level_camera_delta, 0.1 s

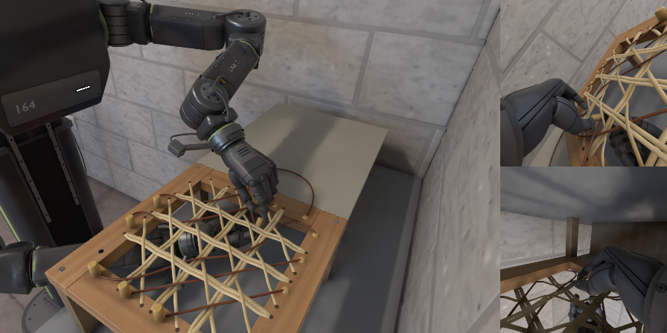R 21 401 375, 66 -65 -37, 72 42 55, 0, tips 12 32 104, 14 46 105, 6 37 53, -9 36 47, -18 35 43. L 25 349 385, 28 95 -14, -60 28 75, 11, tips 12 -22 104, 13 -55 105, 6 -37 60, -9 -34 54, -18 -33 50. Base. Camera 1261, 2 56 83, 100 -3 0

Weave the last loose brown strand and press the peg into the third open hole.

R493508492505505505501t503509497i501490496m500499500r500499500l500500500 L488494482508517506500t500499500i500500500m500500502r500500501l501500500 B500500500
